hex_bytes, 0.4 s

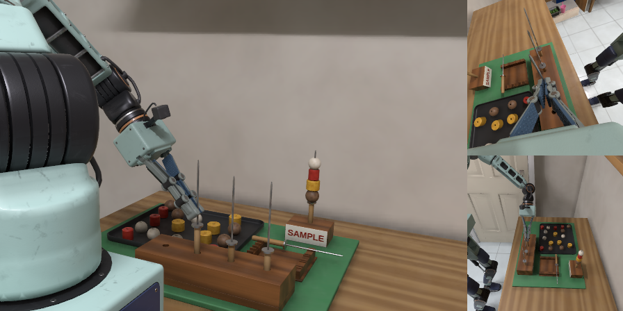R -68 282 809, 60 75 -27, -42 1 -91, 2. Base. Camera 1256, 1 22 98, 100 -3 0

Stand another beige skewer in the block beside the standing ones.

74E7FD8C57FA8107FECF5800800800
